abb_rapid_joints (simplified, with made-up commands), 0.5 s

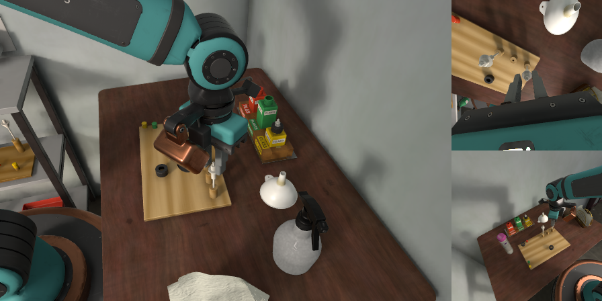R joints 15 -10 130 0 59 143, 483 -117 103, 0 0 -100, 37 -93 0, 22. Camera 291 -460 522, 39 60 -70, 85 -52 2
MoveAbsJ [15.4,-10.1,130.4,-0.2,59.5,143.0], v10, fine, tool0;
g_MoveTo 22.3;

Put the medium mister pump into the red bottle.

MoveAbsJ [15.4,-10.5,129.6,-0.2,60.8,143.0], v10, fine, tool0;
g_MoveTo 0.0;
